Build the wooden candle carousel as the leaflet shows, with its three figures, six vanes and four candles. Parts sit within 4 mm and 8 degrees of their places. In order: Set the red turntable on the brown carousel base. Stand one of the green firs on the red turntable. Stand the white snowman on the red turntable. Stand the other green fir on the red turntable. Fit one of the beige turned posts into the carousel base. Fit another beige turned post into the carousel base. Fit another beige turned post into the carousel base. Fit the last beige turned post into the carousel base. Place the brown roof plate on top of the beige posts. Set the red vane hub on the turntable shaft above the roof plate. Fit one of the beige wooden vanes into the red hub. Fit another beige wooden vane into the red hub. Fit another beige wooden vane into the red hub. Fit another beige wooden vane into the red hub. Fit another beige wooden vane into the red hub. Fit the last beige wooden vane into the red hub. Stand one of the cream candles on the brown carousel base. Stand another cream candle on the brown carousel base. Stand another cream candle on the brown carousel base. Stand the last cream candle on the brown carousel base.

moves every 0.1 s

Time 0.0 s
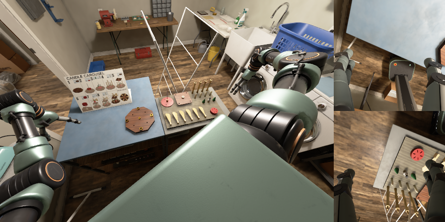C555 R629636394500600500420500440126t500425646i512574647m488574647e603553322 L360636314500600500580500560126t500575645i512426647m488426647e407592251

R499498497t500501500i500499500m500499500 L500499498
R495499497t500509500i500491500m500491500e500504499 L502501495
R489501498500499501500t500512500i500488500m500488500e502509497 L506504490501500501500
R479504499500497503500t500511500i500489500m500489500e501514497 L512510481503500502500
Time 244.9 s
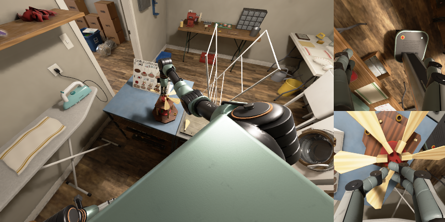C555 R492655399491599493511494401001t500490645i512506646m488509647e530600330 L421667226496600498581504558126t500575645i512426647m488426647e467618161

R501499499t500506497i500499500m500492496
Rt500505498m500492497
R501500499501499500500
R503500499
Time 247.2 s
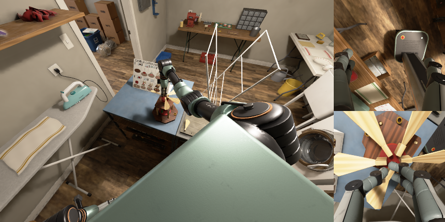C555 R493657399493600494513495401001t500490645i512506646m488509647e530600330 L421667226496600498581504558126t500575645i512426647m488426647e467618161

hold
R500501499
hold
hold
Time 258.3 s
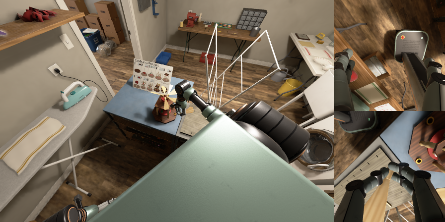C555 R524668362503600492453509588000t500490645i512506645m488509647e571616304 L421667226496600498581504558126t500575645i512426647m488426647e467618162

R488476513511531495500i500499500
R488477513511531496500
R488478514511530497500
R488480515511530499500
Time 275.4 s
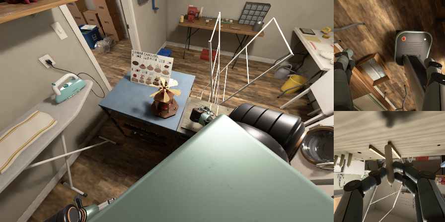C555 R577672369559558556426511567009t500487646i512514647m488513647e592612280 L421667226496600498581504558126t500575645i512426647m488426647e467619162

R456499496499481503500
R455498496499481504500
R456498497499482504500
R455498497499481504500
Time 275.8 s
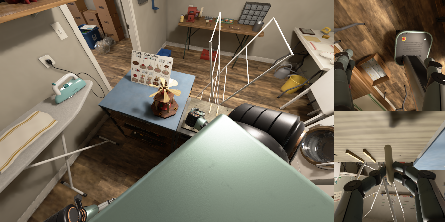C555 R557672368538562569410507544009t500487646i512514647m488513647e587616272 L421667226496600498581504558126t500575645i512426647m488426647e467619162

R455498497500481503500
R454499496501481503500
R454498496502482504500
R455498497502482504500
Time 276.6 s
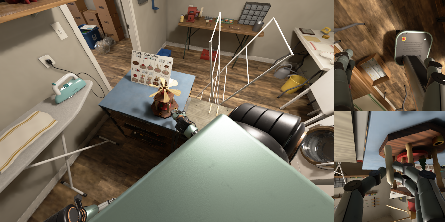C555 R516671367491559580401498490009t500487646i512514647m488513647e572624260 L421667226496600498581504558126t500575645i512426647m488426647e467619162

R450499502505482504500
R450501504506482504500
R457502507505485503500
R466503509505488502500
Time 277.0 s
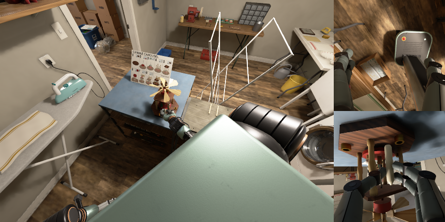C555 R495671369469552580406495466009t500487646i512514647m488513647e561627261 L421667226496600498581504558126t500575645i512426647m488426647e467619162

R479505511503493501500
R490506510501497500500
R496504506
hold
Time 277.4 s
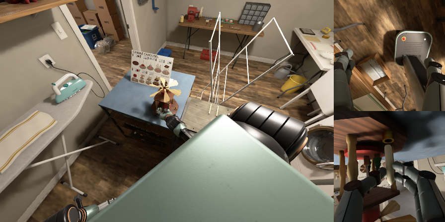C555 R488674373463549579409496460009t500487646i512514647m488513647e557628265 L421667226496600498581504558126t500575645i512426647m488426647e467619162

hold
hold
hold
R500502499501500500500
R499505499
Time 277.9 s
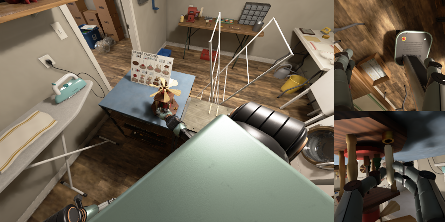C555 R488674373463549579409497460009t500487646i512514647m488513647e557628265 L421667226496600498581504558126t500575645i512426647m488426647e467619162

R499504499
R500502499
hold
R500500499
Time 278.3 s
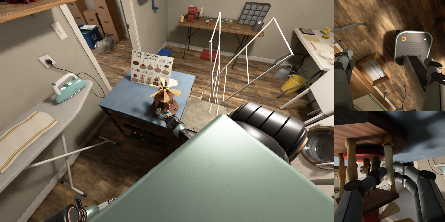C555 R488676373463548579409497460009t500487646i512514647m488513647e556628265 L421667226496600498581504558126t500575645i512426647m488426647e467619162

R500501500
R500501500
hold
R500501499
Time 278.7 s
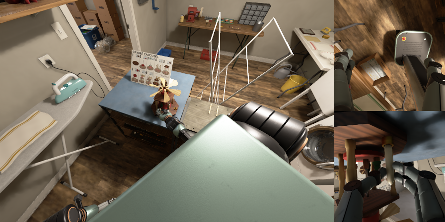C555 R488676373463548579409497460009t500487646i512514647m488513647e556628265 L421667226496600498581504558126t500575645i512426647m488426647e467619162

R501502499
R501503499
hold
R500500500
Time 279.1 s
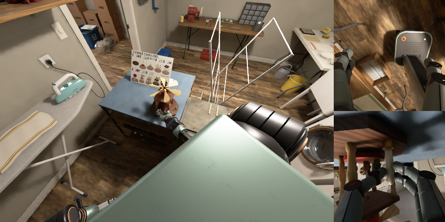C555 R488677373463548579409496460009t500487646i512514647m488513647e556628265 L421667226496600498581504558126t500575645i512426647m488426647e467619162

hold
hold
R500501499
R500504499
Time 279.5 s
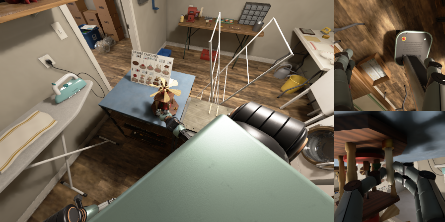C555 R488678373463548579409496460009t500487646i512514647m488513647e555628265 L421667226496600498581504558126t500575645i512426647m488426647e467619162

R500505500
R501505500
hold
hold
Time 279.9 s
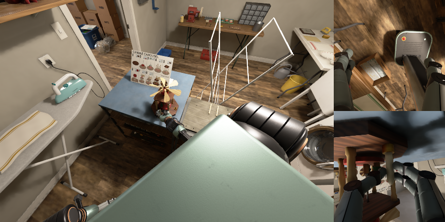C555 R488680373463548579409496460009t500487646i512514647m488513647e555629265 L421667226496600498581504558126t500575645i512426647m488426647e467619162

hold
hold
hold
R501501500
hold
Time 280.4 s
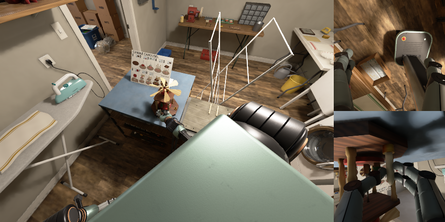C555 R488680373463548579409496460009t500487646i512514647m488513647e555629265 L421667226496600498581504558126t500575645i512426647m488426647e467619162

hold
Rt500503499m500497499
Rt500501500i500499500m500499500
Rt500499500i500501500m500501500
Rt500498500i500502500m500502500
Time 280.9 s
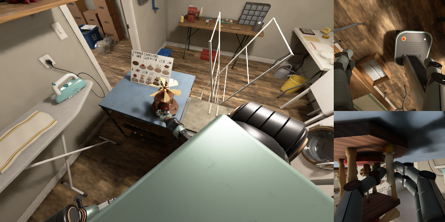C555 R488680373463548579409496460011t500486646i512514647m488514647e555629266 L421667226496600498581504558126t500575645i512426647m488426647e467619162

Rt500497500i500504500m500504500
Rt500496500i500505500m500505500
Rt500495500i500503500m500503500
hold
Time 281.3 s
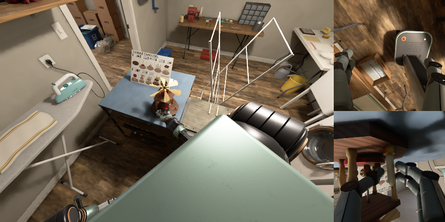C555 R488680373463549579409497460020t500481646i512519647m488518647e555629265 L421667226496600498581504558126t500575645i512426647m488426647e467619162

R500499499
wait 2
R501498498
R502496495
R505494491
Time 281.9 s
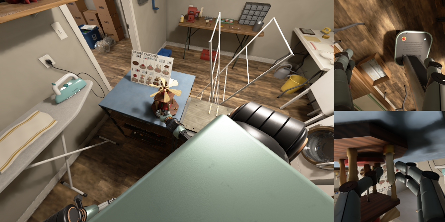C555 R488680372463549579409497460021t500480646i512519647m488518647e556628264 L421667226496600498581504558126t500575645i512426647m488426647e467619162

R507492488
R510491487499502500500
R512492489498504500500
R518494492497507500500
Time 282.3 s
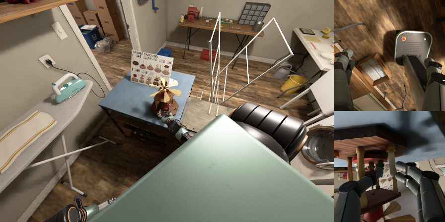C555 R492676367465550579407496462021t500480646i512519647m488518647e559627259 L421667226496600498581504558126t500575645i512426647m488426647e467619162

R523496495496510500500
R529498498495513499500
R534499500494515499500
R540499501494517498500
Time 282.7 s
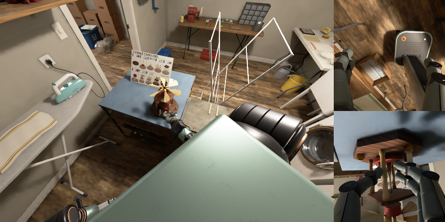C555 R505676366480556580402494480021t500480646i512519647m488518647e564626258 L421667226496600498581504558126t500575645i512426647m488426647e467619162

R544500501494519497500t500499500i500501500m500502500
R548500502495522497500
R550500503495524497500
R551501502496524497500i500501500
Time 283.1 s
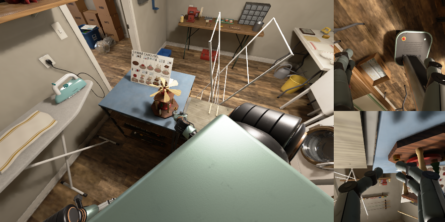C555 R526676366508563577401498512023t500479646i512519647m488520647e571624261 L421667226496600498581504558126t500575645i512426647m488426647e467619162

R552501503497524496500
R552501503497525496500
R552501503498526496500
R552501503499526495500
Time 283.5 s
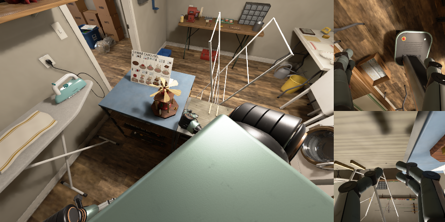C555 R550677367538565566412504547024t500479646i512520647m488520647e578622269 L421667226496600498581504558126t500575645i512426647m488426647e467619162

R552500503499525495500
R552500503500525495500
R551500503501525495500
R553500502501526494500
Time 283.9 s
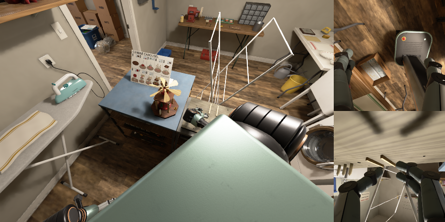C555 R573677368564561547435509576024t500479646i512520647m488520647e582618280 L421667226496600498581504558126t500575645i512426647m488426647e467619162

R553500502502526494500
R552500502503526494500
R553499502503526495500
R550499501503524496500
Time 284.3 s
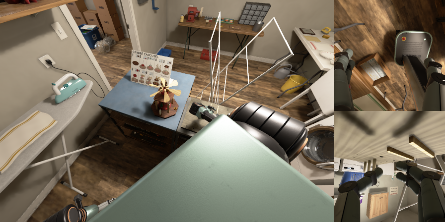C555 R597677368582554520470510595024t500479646i512520647m488520647e584615292 L421667226496600498581504558126t500575645i512426647m488426647e467619162

R545499500504522496500
R540499500505519496500
R535499500505517497500
R528500499504514498500
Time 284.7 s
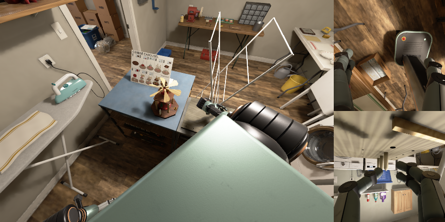C555 R615677367588548498500504600024t500479646i512520647m488520647e583611301 L421667226496600498581504558126t500575645i512426647m488426647e467619162

R523500499504511498500
R519502498503507499500
R516503498502504500500
R511503498
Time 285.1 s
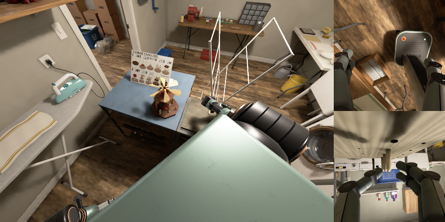C555 R624679367588547489513500599024t500479646i512520647m488520647e581610306 L421667226496600498581504558126t500575645i512426647m488426647e467619162

R506502499500500500500
hold
hold
R499499499
hold
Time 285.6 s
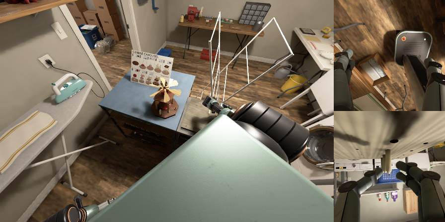C555 R626680367588547489513500599024t500479646i512520647m488520647e581610306 L421667226496600498581504558126t500575645i512426647m488426647e467619162

hold
hold
R499498499
R499497499
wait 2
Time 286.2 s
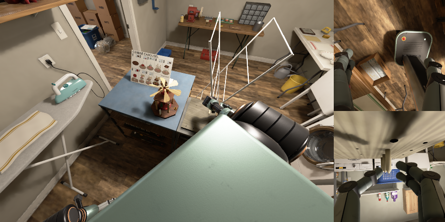C555 R625679367587547489512500599024t500479646i512520647m488520647e581610306 L421667226496600498581504558126t500575645i512426647m488426647e467619162

hold
R504501498
R509504497
R514507497
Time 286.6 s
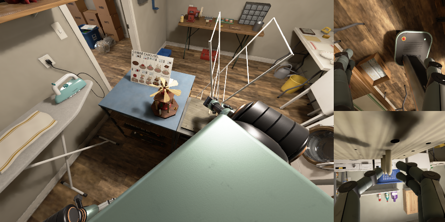C555 R628681366588547489513500599024t500479646i512520647m488520647e581610306 L421667226496600498581504558126t500575645i512426647m488426647e467619162

R518508496
R516507497
R511505498
R505502498
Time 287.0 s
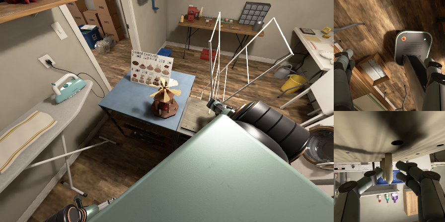C555 R634684365588547489513500599024t500479646i512520647m488520647e580609308 L421667226496600498581504558126t500575645i512426647m488426647e467619162

hold
hold
Rt500505500i500495500m500495500
Rt500506500m500494500
Rt500506500i500495500m500494500
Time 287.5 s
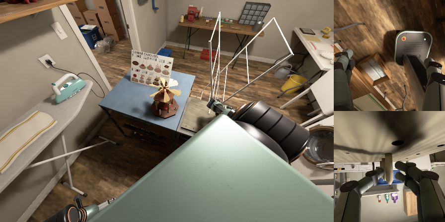C555 R634684365587547489513500599017t500483646i512517647m488517647e580609308 L421667226496600498581504558126t500575645i512426647m488426647e467619162

Rt500506500i500494500m500494500
Rt500506500i500494500m500494500
Rt500501500i500494500m500494500
Rt500503499i500498499m500497499
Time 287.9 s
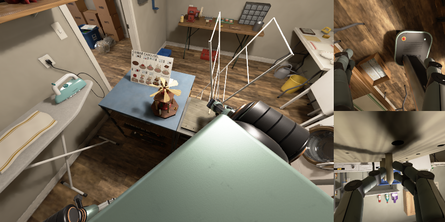C555 R634684365588547489513500599010t500486647i512513648m488513648e580609308 L421667226496600498581504558126t500575645i512426647m488426647e467619162

Rt500506497i500497498m500496498
Ri500498498m500497498
R500496499
R500493499t500505498
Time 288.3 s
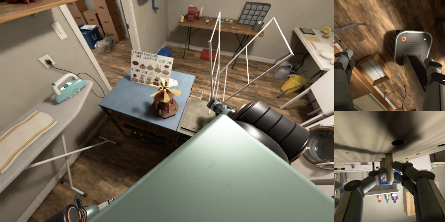C555 R634684365587547489513500599009t500487646i512513647m488513647e580609307 L421667226496600498581504558126t500575645i512426647m488426647e467619162

R500489499
R499487499
R500488499
R500492499
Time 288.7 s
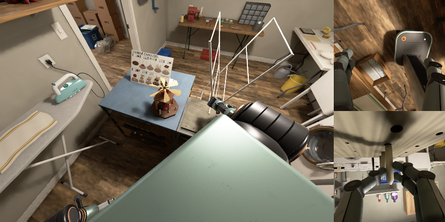C555 R634679365587547489512500599009t500487646i512513647m488513647e585607306 L421667226496600498581504558126t500575645i512426647m488426647e467619162

R500495499
hold
R499498499
hold
R499498499
